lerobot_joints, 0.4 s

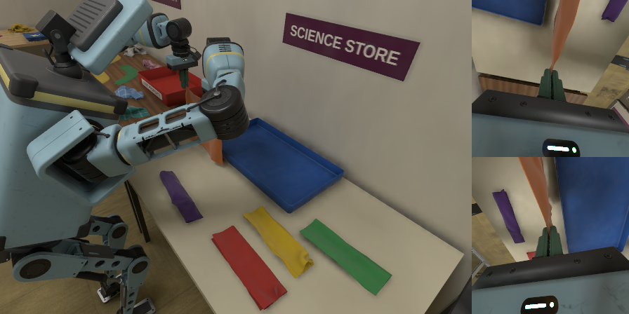R joints 143 39 -94 97 109 -98 -27, 509 -193 268, 0 0 -100, 100 -7 0, 2. L joints 139 16 -88 82 107 -100 -27, 525 51 279, 0 0 -100, -100 7 0, 2. Torso joints 368. Base. Camera -14 -845 714, 54 58 -62, 74 -67 2
{"right_j1.pos": 142.7, "right_j2.pos": 38.8, "right_j3.pos": -94.2, "right_j4.pos": 97.1, "right_j5.pos": 108.9, "right_j6.pos": -97.8, "right_j7.pos": -27.4, "right_grip.pos": 2, "left_j1.pos": 138.8, "left_j2.pos": 16.4, "left_j3.pos": -87.9, "left_j4.pos": 81.7, "left_j5.pos": 107.0, "left_j6.pos": -99.8, "left_j7.pos": -27.2, "left_grip.pos": 2, "t1.pos": 367.8, "forward.pos": 0.0, "left.pos": 0.0, "turn_left.pos": 0.0}

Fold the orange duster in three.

{"right_j1.pos": 140.3, "right_j2.pos": 41.3, "right_j3.pos": -95.1, "right_j4.pos": 103.6, "right_j5.pos": 106.7, "right_j6.pos": -94.4, "right_j7.pos": -23.9, "right_grip.pos": 3, "left_j1.pos": 136.7, "left_j2.pos": 18.9, "left_j3.pos": -88.3, "left_j4.pos": 88.7, "left_j5.pos": 105.5, "left_j6.pos": -97.2, "left_j7.pos": -23.2, "left_grip.pos": 3, "t1.pos": 367.6, "forward.pos": 0.0, "left.pos": -0.2, "turn_left.pos": 0.0}
